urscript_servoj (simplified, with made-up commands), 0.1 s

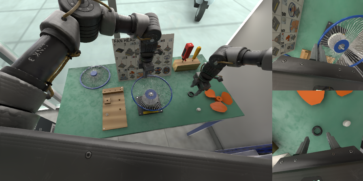R joints 90 33 -127 81 -54 6 -143, 559 -337 65, -1 0 -100, -98 -21 1, 58. L joints 98 -5 -115 71 -68 18 100, 553 1 180, -5 -2 -100, -92 -40 5, 4. Torso joints 814. Camera 119 7 696, 53 6 -85, 11 -99 0
right: servoj([1.5788, 0.5825, -2.2108, 1.4207, -0.9431, 0.1028, -2.4905])
right: rq_move(121)
left: servoj([1.7053, -0.0849, -1.9992, 1.2357, -1.1858, 0.3208, 1.7527])
left: rq_move(247)
set_torso([0.814])

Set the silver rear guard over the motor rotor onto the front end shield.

right: servoj([1.5499, 0.5798, -2.2245, 1.3949, -0.9054, 0.0917, -2.5472])
left: servoj([1.6796, -0.0862, -2.0070, 1.2261, -1.1722, 0.3021, 1.7478])
left: rq_move(255)
